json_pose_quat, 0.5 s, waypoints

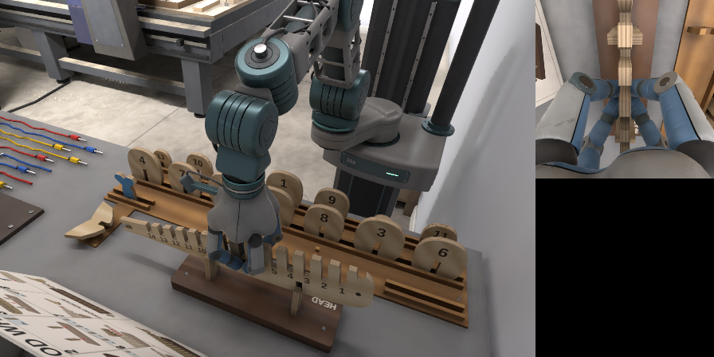R 632 -68 100, 1 1 -100, -77 64 0, 11, tips 0 -15 156, 16 0 157, 0 16 155, -15 0 155. Base. Camera 950 131 578, -69 -35 -63, -47 88 3
{"arm": {"position": [0.632, -0.068, 0.100], "rotation": [0.006, -0.425, 0.905, 0.001], "gripper": 0.011, "thumb": [0.000, -0.015, 0.156], "index": [0.016, 0.000, 0.157], "middle": [0.000, 0.016, 0.155], "ring": [-0.015, 0.000, 0.155]}, "base": [0.000, 0.000, 0.000]}

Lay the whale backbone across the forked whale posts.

{"arm": {"position": [0.633, -0.068, 0.098], "rotation": [0.005, -0.425, 0.905, -0.003], "gripper": 0.000, "thumb": [0.000, 0.013, 0.138], "index": [-0.025, -0.001, 0.125], "middle": [0.000, -0.022, 0.127], "ring": [0.021, -0.001, 0.127]}}
